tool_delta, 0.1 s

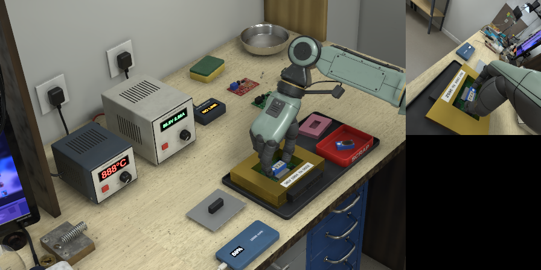R 102 983 1203, 0 100 1, -70 1 -71, 25, tips 20 26 149, 20 86 150, 8 54 76, -14 51 67. Camera 1027, -4 59 80, 100 7 0

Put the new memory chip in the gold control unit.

R500500496500500500504t500496500i500505500m500499501r500499501
